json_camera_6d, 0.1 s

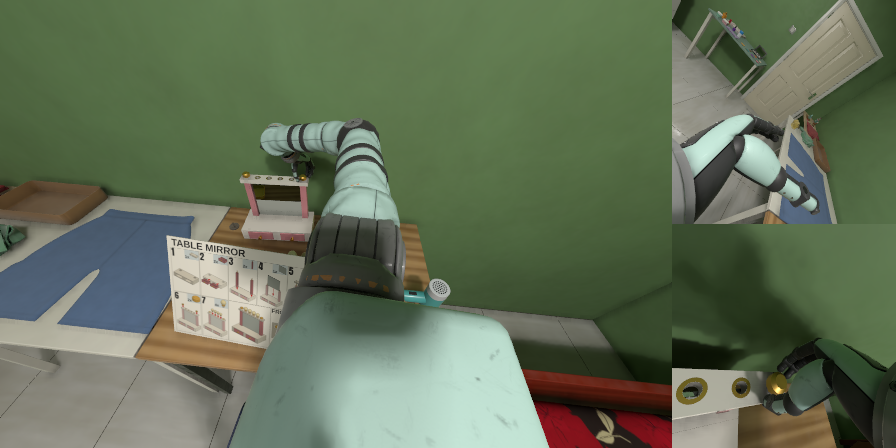R -123 -175 830, -4 70 71, 68 -50 54, 34, tips 12 16 105, 17 63 105, 3 63 106. L -421 326 154, -32 -69 65, 92 -39 4, 81, tips 13 10 103, 18 -89 104, 3 -89 105. Base. Head -80 45. Camera 721, 5 -71 -71
{"right": {"position": [-0.123, -0.175, 0.830], "rotation": [-0.733, -0.504, 0.457, 0.679, -0.500, 0.538], "gripper": 0.034, "thumb": [0.012, 0.016, 0.105], "index": [0.017, 0.063, 0.105], "middle": [0.003, 0.063, 0.106]}, "left": {"position": [-0.421, 0.326, 0.154], "rotation": [-0.229, -0.609, -0.760, 0.919, -0.393, 0.039], "gripper": 0.081, "thumb": [0.013, 0.010, 0.103], "index": [0.018, -0.089, 0.104], "middle": [0.003, -0.089, 0.105]}, "base": [0.000, 0.000, 0.000], "head": [-1.396, 0.777]}

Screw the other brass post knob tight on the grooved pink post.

{"right": {"position": [-0.123, -0.176, 0.830], "rotation": [-0.769, -0.475, 0.428, 0.638, -0.527, 0.562], "gripper": 0.015, "thumb": [0.014, 0.026, 0.102], "index": [0.018, 0.057, 0.104], "middle": [0.004, 0.059, 0.104]}, "left": {"position": [-0.421, 0.326, 0.154], "rotation": [-0.227, -0.609, -0.760, 0.919, -0.392, 0.039], "gripper": 0.081, "thumb": [0.013, 0.010, 0.103], "index": [0.018, -0.089, 0.104], "middle": [0.003, -0.089, 0.105]}, "base": [0.000, 0.000, 0.000], "head": [-1.395, 0.777]}
